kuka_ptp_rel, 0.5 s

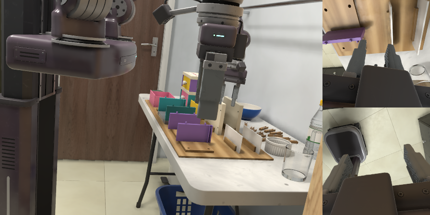R joints 38 17 20 107 0 36 -38, 344 -408 1021, 0 0 -100, 0 -100 0, 94. L joints 6 42 19 90 6 32 75, 475 220 908, -4 -6 -100, 100 -6 -4, 36. Torso joints 764. Base. Camera 299 -908 1124, -5 97 -23, 99 8 11

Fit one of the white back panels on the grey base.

L: PTP_REL {A1 -6.60, A2 7.25, A3 -2.42, A4 -8.09, A5 -4.58, A6 0.56, A7 26.70}
